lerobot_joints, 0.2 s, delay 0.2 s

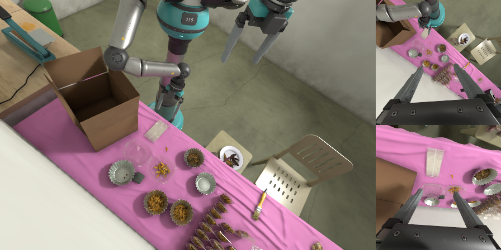R joints 51 28 -99 116 27 -99 134, 308 -82 212, 34 -25 -91, 64 76 4, 80. L joints 135 -3 -130 35 147 -107 30, 462 29 712, 0 0 -100, 0 100 0, 80. Torso joints 444. Camera 799 -243 1013, -44 28 -86, 18 96 22
{"right_j1.pos": 50.8, "right_j2.pos": 27.9, "right_j3.pos": -99.1, "right_j4.pos": 116.1, "right_j5.pos": 27.2, "right_j6.pos": -98.9, "right_j7.pos": 134.3, "right_grip.pos": 100, "left_j1.pos": 134.7, "left_j2.pos": -3.0, "left_j3.pos": -129.8, "left_j4.pos": 35.1, "left_j5.pos": 146.9, "left_j6.pos": -107.2, "left_j7.pos": 30.5, "left_grip.pos": 100, "t1.pos": 444.5}

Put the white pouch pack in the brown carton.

{"right_j1.pos": 39.5, "right_j2.pos": 18.5, "right_j3.pos": -104.7, "right_j4.pos": 94.6, "right_j5.pos": 14.4, "right_j6.pos": -93.3, "right_j7.pos": 140.2, "right_grip.pos": 100, "left_j1.pos": 134.6, "left_j2.pos": -3.3, "left_j3.pos": -129.9, "left_j4.pos": 34.1, "left_j5.pos": 146.8, "left_j6.pos": -107.8, "left_j7.pos": 30.2, "left_grip.pos": 100, "t1.pos": 442.8}
